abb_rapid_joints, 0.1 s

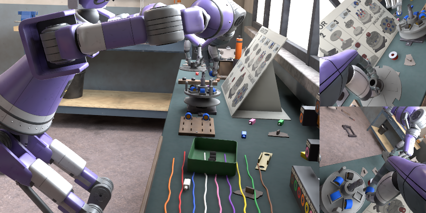R joints 138 20 -94 75 133 -71 -71, 532 45 137, 12 7 -99, -48 88 0, 4, tips 15 33 124, 16 58 125, 7 45 63, -10 42 56. L joints 100 85 -52 118 93 -66 3, 474 308 112, 0 0 -100, -87 50 0, 16, tips 15 -29 124, 24 -60 125, 6 -60 125, -10 -43 55. Torso joints 299. Base. Camera 448 -1292 400, -7 96 -29, 100 7 2
T_ROB_R: MoveAbsJ [137.6,20.0,-94.5,75.2,132.9,-71.2,-70.8], vmax, fine, tool0;
T_ROB_R: g_MoveTo 3.7;
T_ROB_R: Set_thumb [15.2,32.5,124.0];
T_ROB_R: Set_index [16.1,57.5,125.2];
T_ROB_R: Set_middle [6.7,44.9,63.4];
T_ROB_R: Set_ring [-9.9,42.5,56.5];
T_ROB_L: MoveAbsJ [99.9,84.9,-51.6,118.3,92.6,-66.4,3.4], vmax, fine, tool0;
T_ROB_L: g_MoveTo 15.6;
T_ROB_L: Set_thumb [14.7,-29.4,124.2];
T_ROB_L: Set_index [24.0,-59.9,124.9];
T_ROB_L: Set_middle [6.2,-60.2,125.0];
T_ROB_L: Set_ring [-10.0,-43.2,55.4];
Set_torso [298.6];
Set_base [0.0,0.0,0.0];

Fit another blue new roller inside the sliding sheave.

T_ROB_R: MoveAbsJ [135.4,20.6,-94.8,76.6,131.1,-69.2,-71.2], vmax, fine, tool0;
T_ROB_R: g_MoveTo 0.0;
T_ROB_R: Set_thumb [15.9,42.5,121.5];
T_ROB_R: Set_index [17.8,46.7,121.3];
T_ROB_R: Set_middle [6.7,44.9,63.2];
T_ROB_R: Set_ring [-9.9,42.5,56.4];
T_ROB_L: MoveAbsJ [100.0,85.0,-51.6,118.3,92.7,-66.5,3.4], vmax, fine, tool0;
T_ROB_L: g_MoveTo 1.2;
T_ROB_L: Set_thumb [16.5,-49.3,118.1];
T_ROB_L: Set_index [21.3,-50.4,121.5];
T_ROB_L: Set_middle [5.8,-50.0,119.9];
T_ROB_L: Set_ring [-10.0,-43.2,55.3];
Set_base [0.1,-0.2,0.0];
